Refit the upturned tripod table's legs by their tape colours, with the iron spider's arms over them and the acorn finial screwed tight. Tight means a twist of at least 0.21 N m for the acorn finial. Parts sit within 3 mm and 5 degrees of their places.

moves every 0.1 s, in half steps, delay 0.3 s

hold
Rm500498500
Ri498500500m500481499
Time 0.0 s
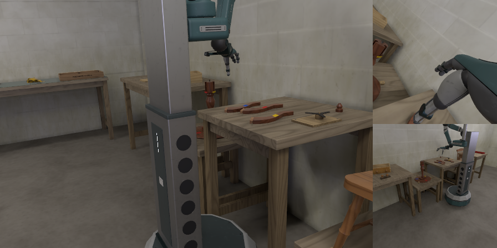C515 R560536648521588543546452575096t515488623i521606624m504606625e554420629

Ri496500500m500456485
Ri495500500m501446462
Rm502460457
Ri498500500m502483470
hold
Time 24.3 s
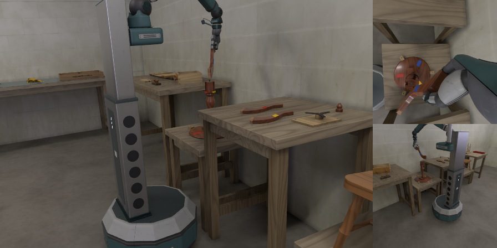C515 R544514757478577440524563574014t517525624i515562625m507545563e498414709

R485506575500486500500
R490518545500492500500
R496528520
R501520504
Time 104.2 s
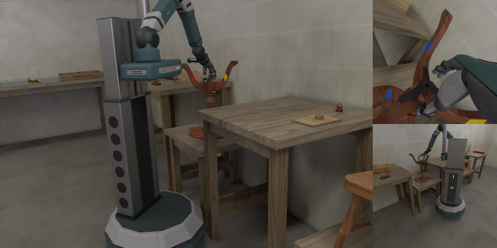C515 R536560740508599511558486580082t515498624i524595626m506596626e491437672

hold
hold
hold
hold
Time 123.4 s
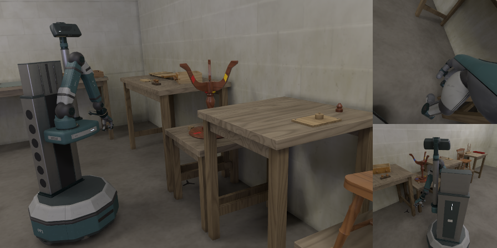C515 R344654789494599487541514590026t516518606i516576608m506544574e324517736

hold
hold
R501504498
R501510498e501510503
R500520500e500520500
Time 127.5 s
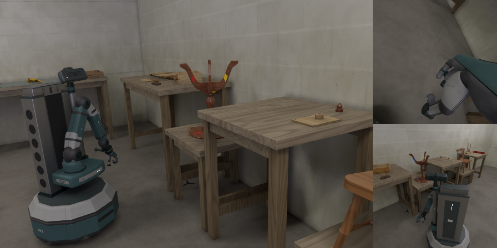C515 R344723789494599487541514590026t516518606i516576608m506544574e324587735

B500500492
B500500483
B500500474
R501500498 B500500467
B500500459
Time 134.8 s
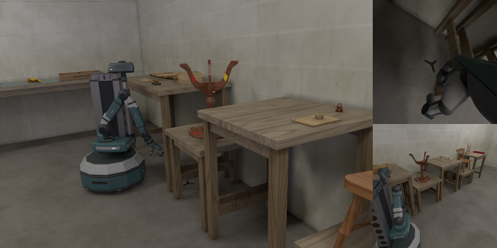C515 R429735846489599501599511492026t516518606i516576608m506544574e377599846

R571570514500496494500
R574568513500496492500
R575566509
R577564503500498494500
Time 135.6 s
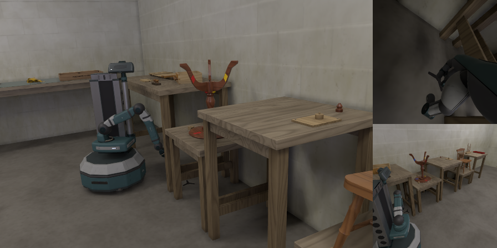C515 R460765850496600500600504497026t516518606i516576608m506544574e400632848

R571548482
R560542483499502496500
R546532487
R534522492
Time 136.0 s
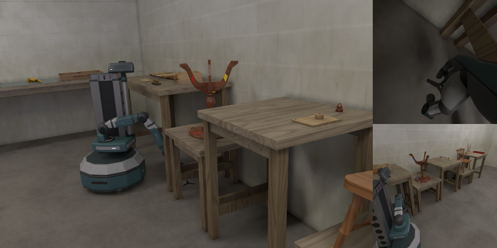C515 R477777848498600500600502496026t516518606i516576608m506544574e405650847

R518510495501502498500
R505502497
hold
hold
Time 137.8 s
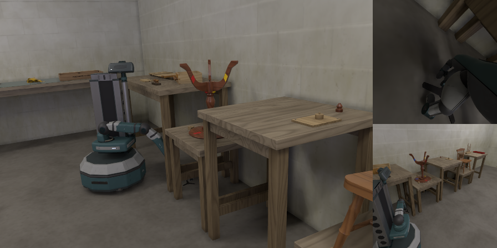C515 R487792842500600500600500492026t516518606i516576608m506544574e405669844

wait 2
Rt501500500
hold
R498500499
hold
R500500500i500501501
hold
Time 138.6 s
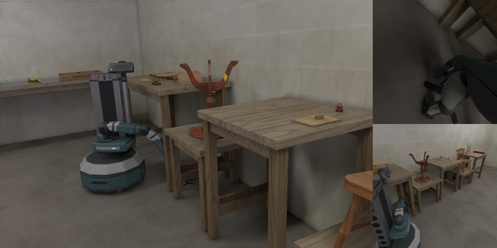C515 R487793842500600500600500492026t516518606i516575607m506544574e405670844

R500498500
hold
R500500500i499501501
hold
hold
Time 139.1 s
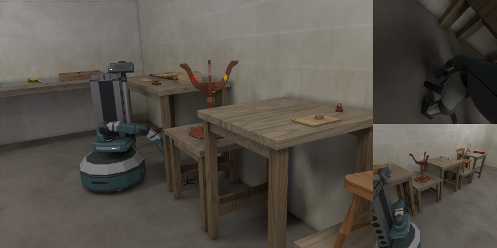C515 R487792842500600500600500492026t517518606i516576608m506544574e405670844

R507500498
R513500498
R519500500i500501500
R524500503
R527500506
R527500506500498500500i500501500
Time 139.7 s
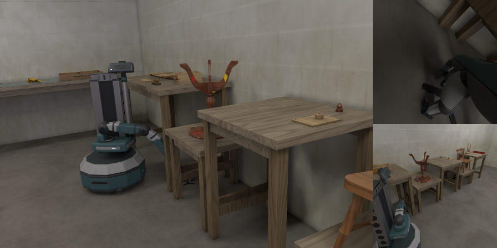C515 R490792841500600500600500492027t517518606i516576608m506544574e405672844

R524500503i500500499
R521500500
R515498498
R511498499
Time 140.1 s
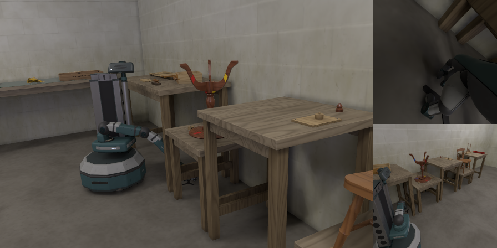C515 R495792843500600500600500493027t517518606i516576608m506544574e404677845

R506500500
hold
hold
hold
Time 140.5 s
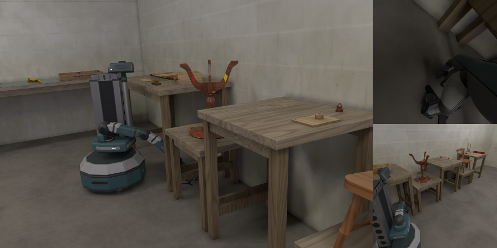C515 R498792842500600500600500493027t517518606i516576607m506544574e404680845

R492498498504506499500t500501500i500499500
R487498494507512498500t500503500i501497500m500500498
R482498490511516497500t500501500i500499500m500499500
R478498489513520498500t500503500i500498500m500500499
R480498483513522498500t500499500i500500501m500500501
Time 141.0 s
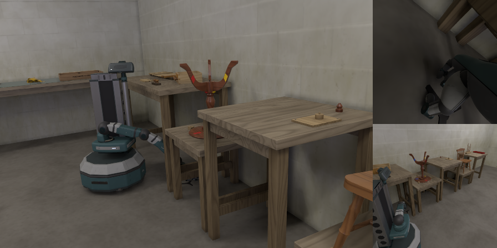C515 R497792842500600502600500490026t517519606i516576607m506544574e404678845

R484500478513522498500t500499500
R488500477513520498500t500499500
R491500481511518497500
R494502486507514498500
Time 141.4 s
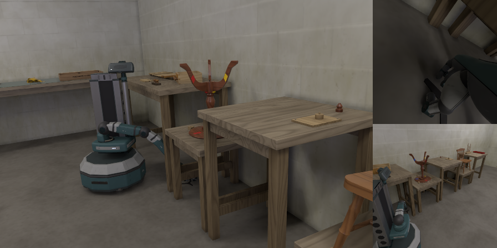C515 R493792840503599511597500476024t516520606i517574608m506543574e405674842

R495502490505508497500
R497500495503504499500
hold
hold
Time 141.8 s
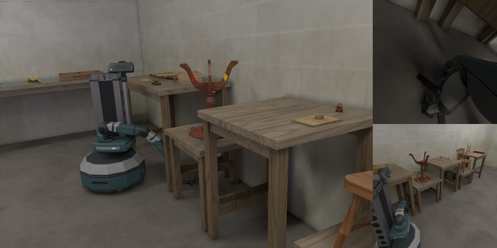C515 R492792836507598517594500465024t516520606i517574608m506544574e405673840

hold
hold
hold
R500500500
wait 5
R500500500t500504500i500495500
hold
Ri500495500
Rt501503500i501495500
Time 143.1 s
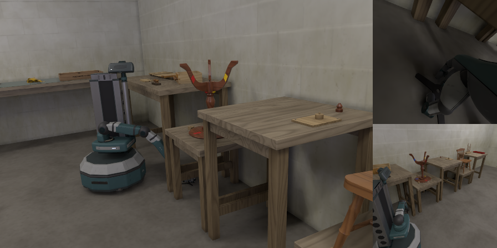C515 R491792836507598518593500464024t516520606i517574608m506544574e405673840

Ri501495500
Rt501502500i501495500
Rt500503500i500495500
Rt500503500i500495500
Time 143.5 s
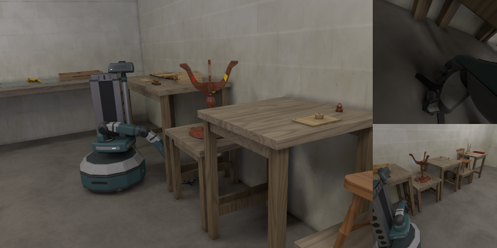C515 R491792836507598518593500464016t517524606i517567608m506544574e405673840

Rt500504500i500495500
Rt500504500i501494500
Rt500504500i501494500
Rt500500499i500499499
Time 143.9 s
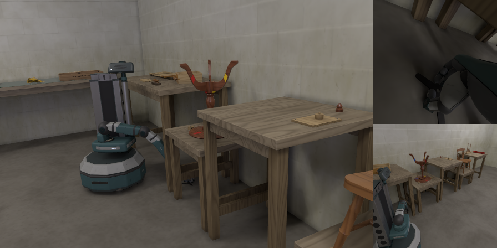C515 R491792836507598518593500464009t517528606i518561608m506543574e405673840

Rt500502498i500497497m500500499
Rt501504497i501496496m500500497
R500500500i501496497
Rt500504498i501494497m500500497
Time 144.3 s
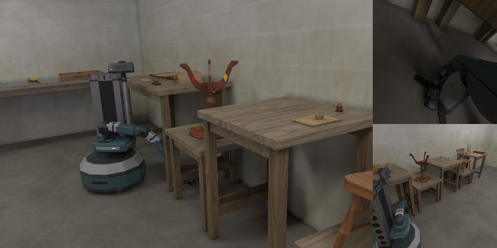C515 R491792836507598518593500464006t517530607i518558609m506544574e405673840

Rm500500497
Rm500500497
Rm500500497
Ri501493497m500500497
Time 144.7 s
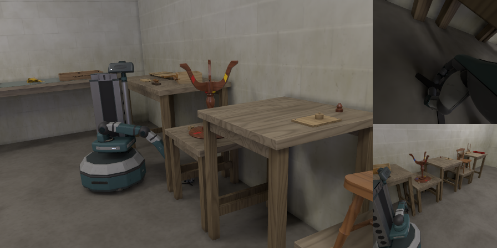C515 R491792836507598518593500464005t518531607i518560608m506544570e405673840

Rm500500497
R500498500
R500494500m500500497
R499492502
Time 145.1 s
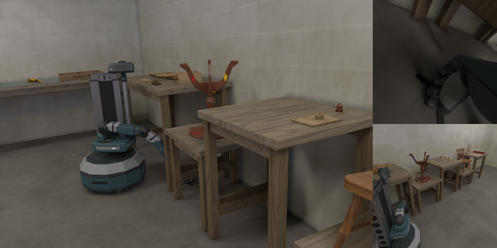C515 R491792836507598518593500464005t519531607i518560609m507544566e405673840

R499490504
R498488508500498500500m500501499
R496488511
R493488515500498500500
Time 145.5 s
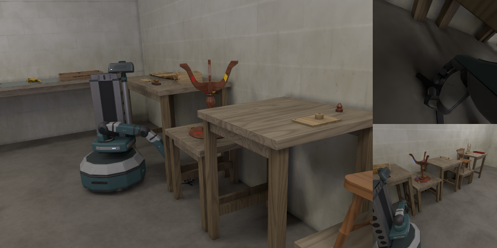C515 R491791836507598518593500464005t519531607i518560609m507544563e405671840

R493486517500498500500
R493486517500498500500
R493490517500498500500t500504499i501495498
R496492511500498500500i500497499
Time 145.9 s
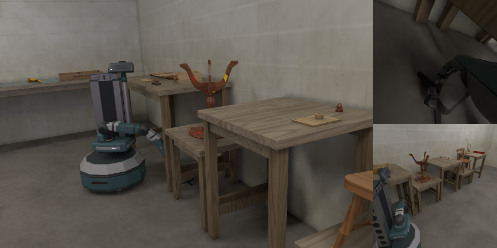C515 R490789839507598518594500465005t518532607i518559609m507545562e405667842

R498496506t500503502i500498502m500499512
Rt500503501
Rt500503501
Rt499500500i499504500
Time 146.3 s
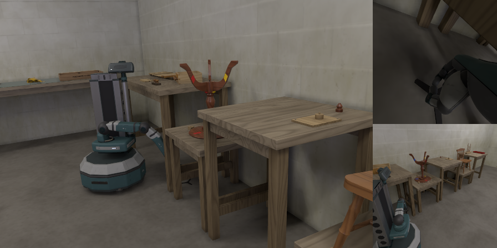C515 R489787841507598518594500466000t518536605i519551606m507544563e405665843

R501500498t499487500i498517500
R501502498t498482500i497522500
R499504496t499486501
R499506496t499492501
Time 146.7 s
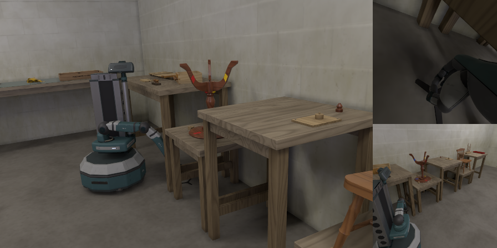C515 R489787841507598518594500466000t518538606i519554608m507544574e405665843

R499506496498498499500t500497500
R499504496
R502502494
R501504496499500502500
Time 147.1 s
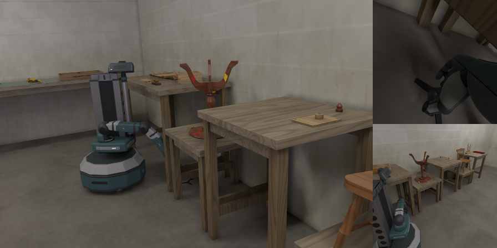C515 R489788841507598518594500466023t516521607i516574608m507544574e405666843

R499504496
hold
R501504498
R500508500
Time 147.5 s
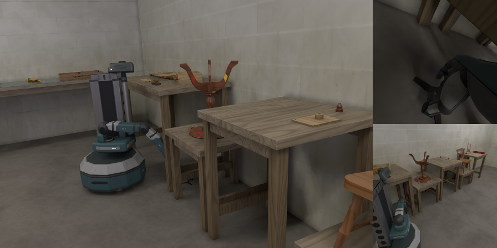C515 R489789840506598517594500467024t516520607i516574608m507544574e405667842

R500512500
R500512500
R500510500
R500506500
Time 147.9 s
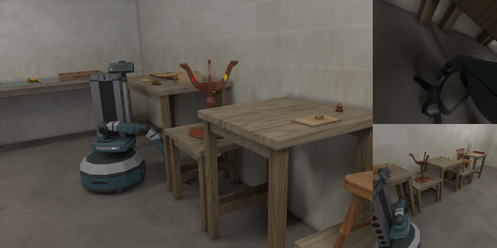C515 R489790839506598517594500467024t516520607i516574608m507544574e405669842

R500506500
hold
R500502500
hold
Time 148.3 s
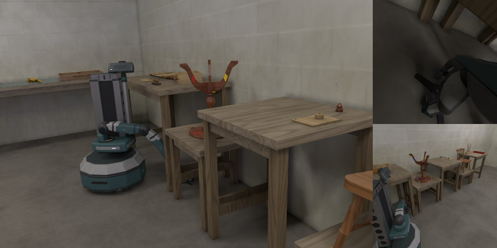C515 R489792839506598517594500467024t516520607i516574608m507544574e405671842

hold
hold
R500502500
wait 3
R499504502
Rt500499500
hold
hold
Rt500501500i500498500
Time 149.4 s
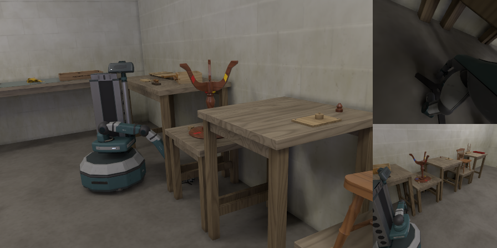C515 R489793839506598517594500467024t516520606i516574607m507544574e405671842

Rt501504500i501495500
hold
Ri501495500
Ri500495500
Rt501504500i500495500
R501502498t501504500i501495500
Rt501505500i501495500
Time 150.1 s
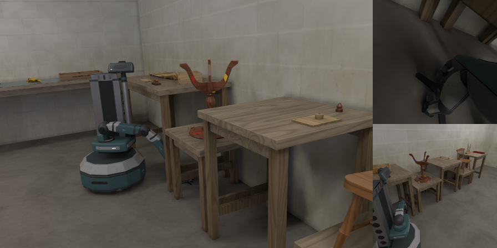C515 R489793840506598517594500467020t516521606i517568607m507544574e405671842

Ri500495500
R500502500t500505500i500495500
Rt500505500i500495500
Rt500505500i501495500
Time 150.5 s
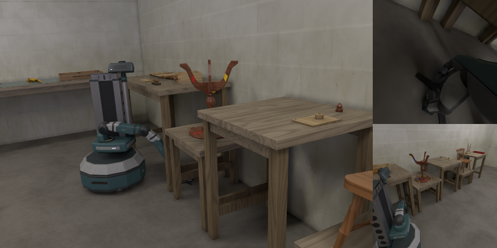C515 R489793840506598517594500467013t517525606i518562608m507544574e405671842

Rt500505500i500495500
Rt500501500i500499500
Rt500502499i501497498m500500499
Rt500504497i501495496m500500497
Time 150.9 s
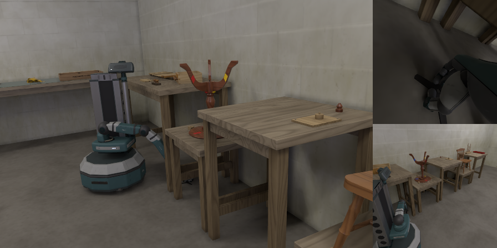C515 R489793840506598517594500467007t518529607i518558608m507544574e405671842

hold
Rt500504498m500500497
R500502500i501494497m500500497
Rm500500497
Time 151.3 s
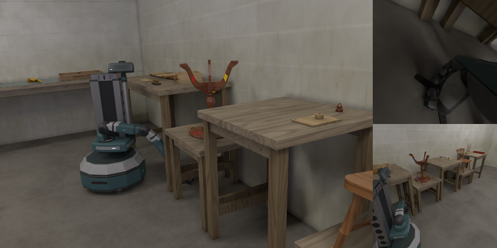C515 R489793839506598517594500467006t518530607i518559608m507544572e405671842

hold
Rm500500497
hold
R500500500m500500497
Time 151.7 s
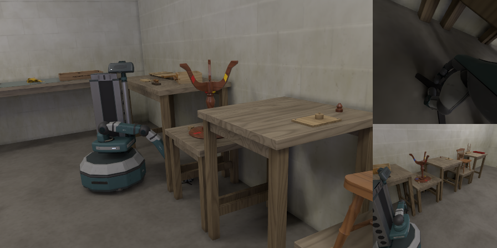C515 R489793839506598517594500467005t518531607i518559608m507544569e405671842

R500498500
Rt499502498m500500497
R500494500
R500488500
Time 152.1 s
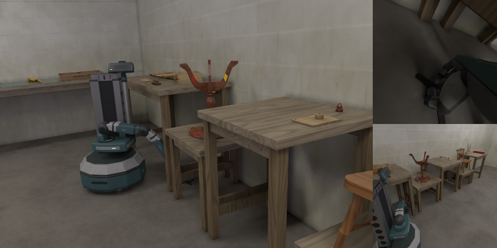C515 R489793839506598517594500467005t518531607i518559608m507544565e405671842

R499486502m500501499
R499486504
R498484506
R498484506500498500500
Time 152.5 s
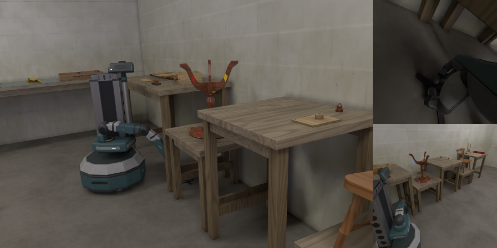C515 R489791840506598517594500467006t518531607i518559608m507544563e405669842

R498486508
R498488508
hold
R499496502
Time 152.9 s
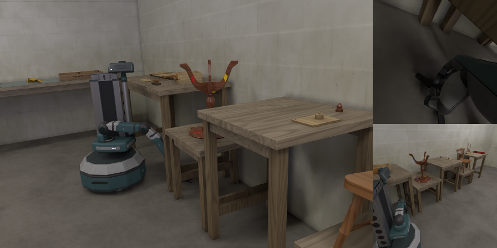C515 R488788841506598517595500468006t518531607i518559608m507545563e405665843

hold
R500498500
hold
R497498501
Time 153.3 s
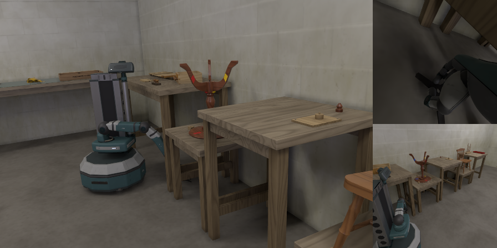C515 R488787842506598517595500468006t518531607i518559608m507545563e405664843

R494494505
R486488510500498500500
R478484518500496500500
R467478525500496500500
R455468530500496500500
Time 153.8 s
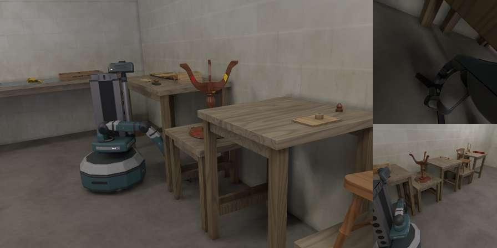C515 R487786842506598517595500468006t518531607i518559608m507545563e406662843

R449460528500496500500
R447458521
R446456512499498502500
R448452507
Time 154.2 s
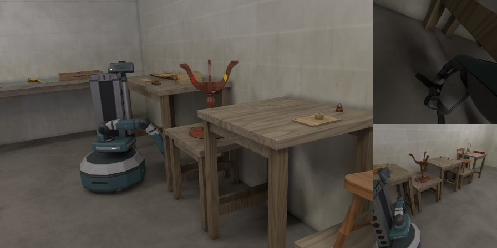C515 R479781847506598517596500471006t518531607i518559608m507545563e405651846

R449450501
R448450498
R449452496500502500500
R449452495
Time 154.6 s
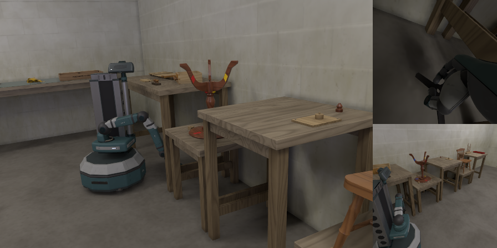C515 R468771849505598517596500472006t518531607i518559608m507545563e402637847

R450450493499502502500
R448450492499502502500
R450452486500504500500
R451454482502506501500
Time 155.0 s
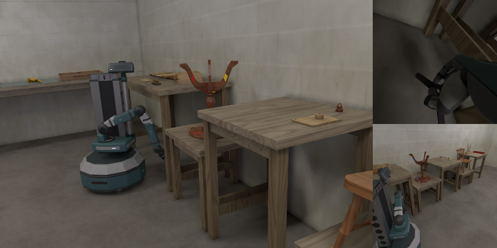C515 R457761848506598517596499471006t518531607i518559608m507545563e397624846

R453454477501506503500t498503497
R452454472499508502500
R452456466500508500500
R454458465500510500500
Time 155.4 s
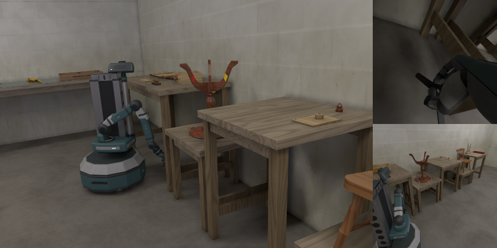C515 R446750845506598517595499468006t518531607i518559608m507545563e390613844

R456460461499510502500
R456460461499512502500
R453460462500512500500
R453460462500512500500
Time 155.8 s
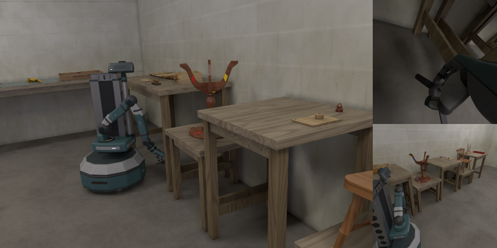C515 R436741838508598517592499461006t517531607i518559609m507545563e381604840

R454462460499512502500
R453464456499514502500
R457470449500516500500
R461476444500518500500
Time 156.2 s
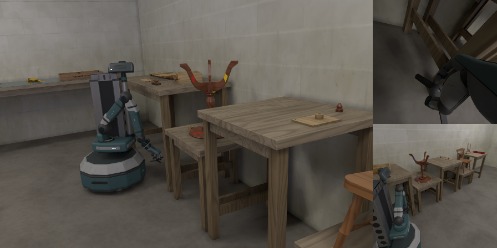C515 R426732830509598516589500453006t517531607i518559609m507545563e371595837

R465482439500518500500
R469488433499520502500
R470494430499520502500
R470498430500520500500
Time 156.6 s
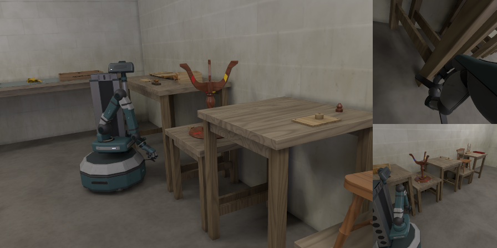C515 R418727820511598515582500443006t517531607i518559609m507545563e363591834

R467498431498520499500
R465498432500520500500
R462496434500520500500
R460496435500520500500
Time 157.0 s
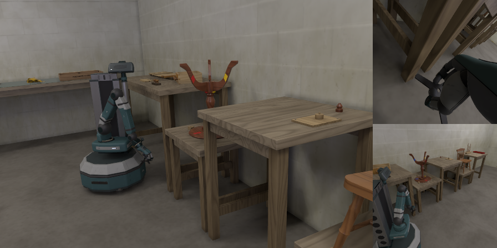C515 R412725806513598513573500432006t517531607i518559609m507545563e359590828

R457498436500520500500
R455498438500520500500
R452498439498520499500
R451496443498520499500
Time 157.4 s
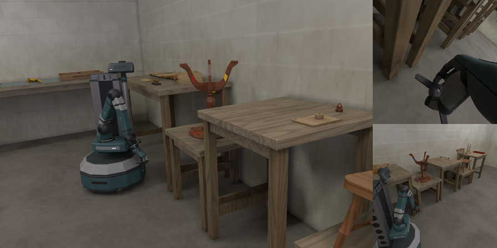C515 R404725793514598512562500421006t517531607i518559609m507545563e355590823

R453498450499518502500
R457498455499516502500
R465498464499512502500
R472498475500510500500
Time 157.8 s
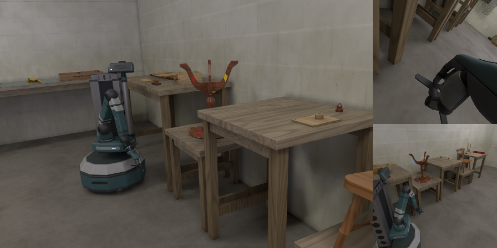C515 R395724781516598509549500413006t517531607i518559609m507545563e350589819

R483500486
R492500493
hold
hold
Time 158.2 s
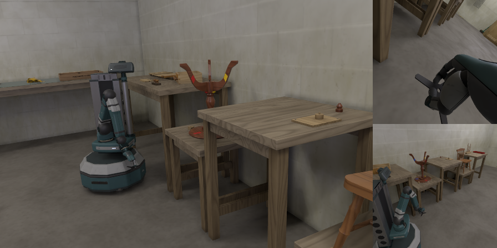C515 R389724774517598508542500409006t517531607i518559609m507545563e348589817

hold
B502500502
R500500500500500500500 B508500505
B515500511
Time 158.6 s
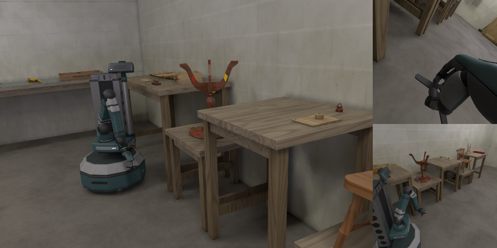C515 R388724774516598508542500409006t517531607i518559609m507545563e347589816

B523500516
B530501522
B537501527
B543501530
